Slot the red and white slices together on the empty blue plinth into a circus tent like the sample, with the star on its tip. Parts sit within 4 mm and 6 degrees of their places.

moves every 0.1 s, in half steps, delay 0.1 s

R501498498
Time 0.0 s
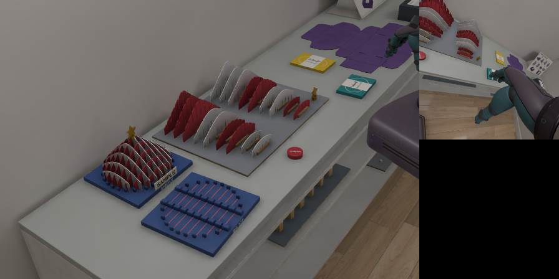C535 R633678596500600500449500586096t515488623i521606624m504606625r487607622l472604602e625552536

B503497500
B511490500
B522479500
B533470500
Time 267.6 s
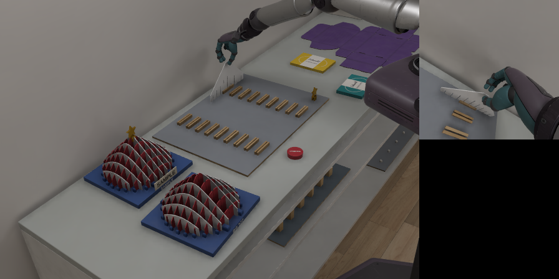C535 R501714688486599510422483560017t515531625i523563626m506563626r490541566l479539559e578628604

hold
Rt500506500i500495500m500494500
hold
Rt500506500i500494500m500494500
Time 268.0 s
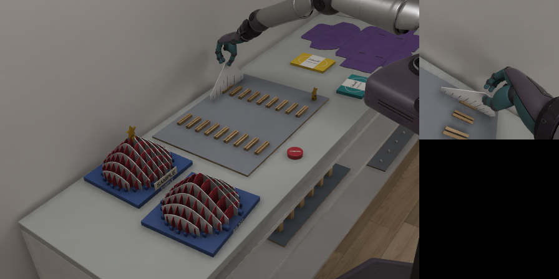C535 R501716688486599510422483560015t515532625i523562626m506562626r490541566l479539559e578629604

Rt500505500i500494500m500494500
Rt500505500i500494500m500494500
Rt500505500i500494500m500495500
Rt500503499i500498499m500498499
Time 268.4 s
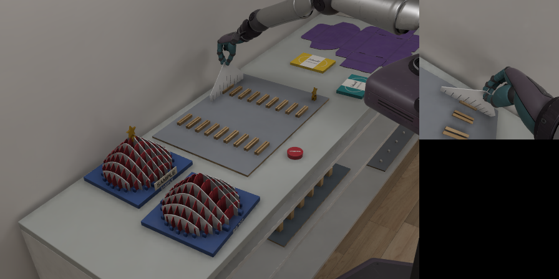C535 R501716688486598510422483560000t515539625i524554626m507554626r490541566l479539559e578629604

R504492498t501505498i499498499m500498498r500500498l500500498
R504484498i499498498r500500497
R504474498i500501499l500500497
R504470498i501501499r500500497
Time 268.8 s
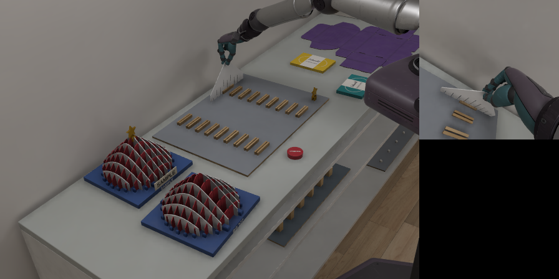C535 R501715688486599510422483560000t515538625i523551626m507552625r490541564l479539558e578629604

R503470497
R503474497i500502499l500501499
hold
hold
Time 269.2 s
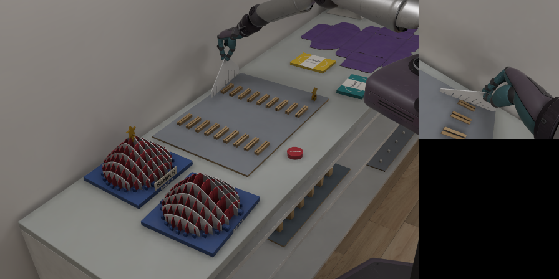C535 R501710688486598510422483560000t515538625i524552626m507553625r490541561l479539556e578624604

hold
Ri500497499r500501499
hold
hold
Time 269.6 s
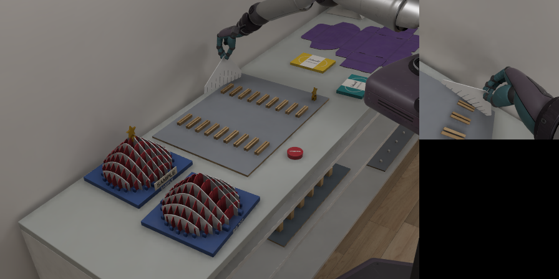C535 R501709688486599510422483560000t515540624i524554625m507553625r490541561l479540555e578623604

R504500498
R504500495500498500500
R501488480500494500500
R499474457501488498500
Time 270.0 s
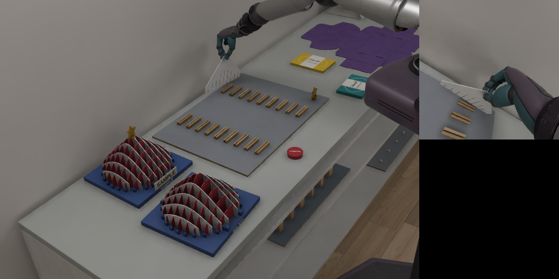C535 R501710688486599510422483560000t515540624i524554625m507553625r490542560l479540555e578623604

R494460427501480498500
R491458400501472498500e516406493
R488462382501466498500
R487466373500464497500
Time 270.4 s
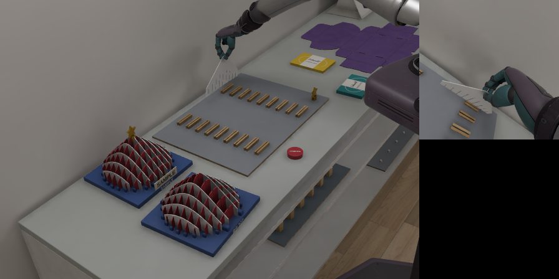C535 R499705677486599510416483551000t515540624i524554625m507553625r490542560l479540555e580611604

R487470371500462497500
R487472368500462497500
R485476366500462497500
R487476368500462497500
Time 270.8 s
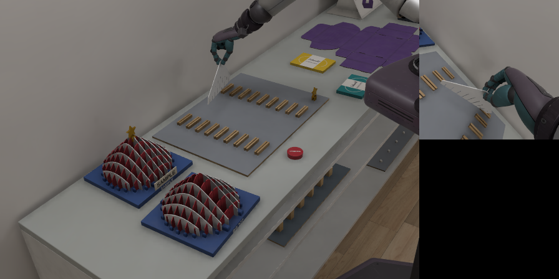C535 R496700655486599507406484532000t515540624i524554625m507553625r490542560l479540555e585597603

R487476368500460497500
R487476368500460497500
R487476368498462499500
R484474368500462500500e492466472
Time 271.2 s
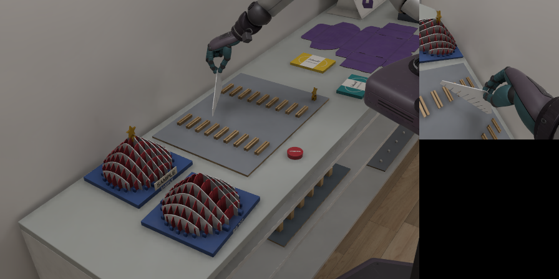C535 R494696635486599505402485512000t515540624i524554625m507553625r490542560l479540555e588590601

R485474369501462498500e486468467
R485476369501462498500
R485476369500462497500
R485476369500464497500
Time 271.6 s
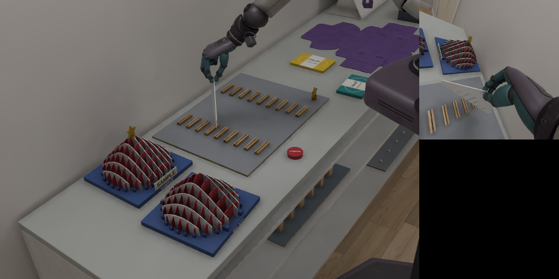C535 R490692610486599502402487487000t515540624i524554625m507553625r490542560l479540555e586584596

R485474369500462497500
R487476368500462497500
R485474369501462498500
R487476368501462498500e467482446
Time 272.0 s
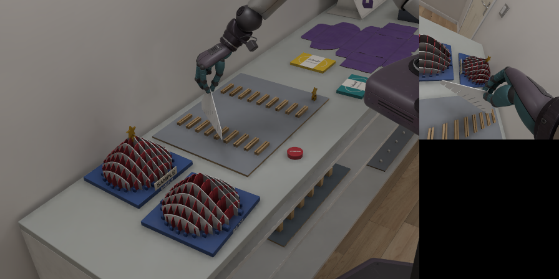C535 R487688587487599500407488465000t515540624i524554625m507553625r490542560l479540555e583580589

R485474369501464498500e466482442
R485474369500464497500
R485474369500462497500
R485474369500462497500
